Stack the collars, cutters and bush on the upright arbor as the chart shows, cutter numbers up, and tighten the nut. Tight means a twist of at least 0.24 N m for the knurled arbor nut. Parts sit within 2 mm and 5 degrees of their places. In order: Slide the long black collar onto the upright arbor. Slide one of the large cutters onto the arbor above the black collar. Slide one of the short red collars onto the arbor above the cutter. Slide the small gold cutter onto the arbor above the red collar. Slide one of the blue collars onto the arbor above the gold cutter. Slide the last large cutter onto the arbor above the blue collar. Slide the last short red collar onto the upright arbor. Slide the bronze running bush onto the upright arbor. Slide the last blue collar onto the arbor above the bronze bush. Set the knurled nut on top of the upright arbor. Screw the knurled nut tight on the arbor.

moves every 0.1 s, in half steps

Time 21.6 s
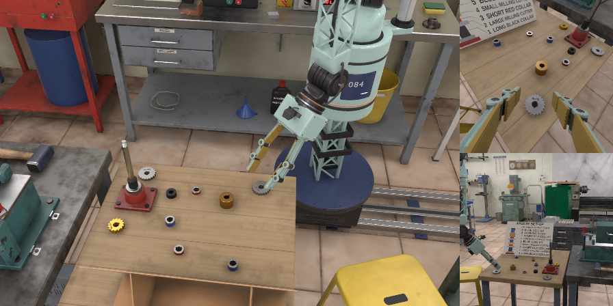C543 R525733480448579467446500584078e568547508

R500546500
R502540499
R501526502
R501514502
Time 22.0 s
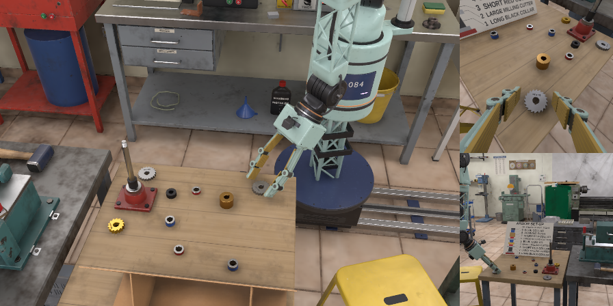C543 R525740480448579466446500584078e566556502

hold
hold
hold
R500500500500500500460
R500500500500500500460
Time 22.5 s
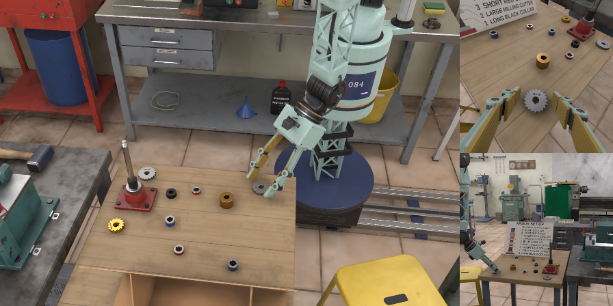C543 R525741480448579466446500584078e566556501

R500500500500500500460
R500500500500500500460
R500500500500500500460
R500500500500500500490
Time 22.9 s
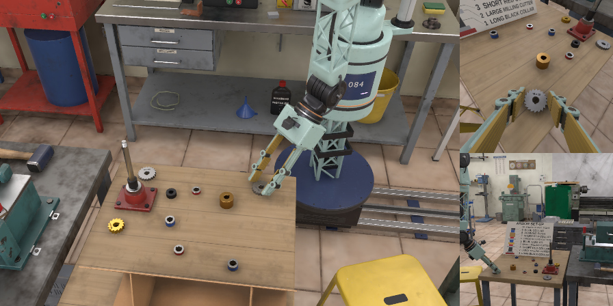C543 R525741480448579466446500584056e566556501

R500500500500500500490
R500500500500500500490
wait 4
R499488498
R497472499
R485452500502498499500
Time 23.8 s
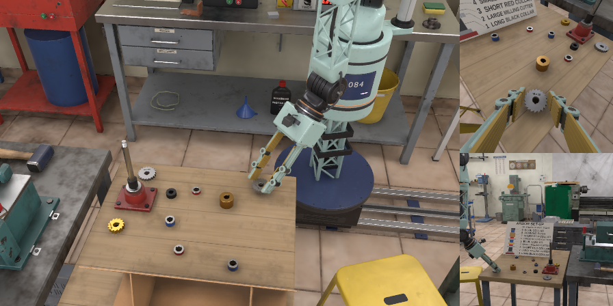C543 R525737479448579466445500584055e566553503

R468438496504498500500
R442436491509496501500
R425438486511494500500
R414442481512490497500
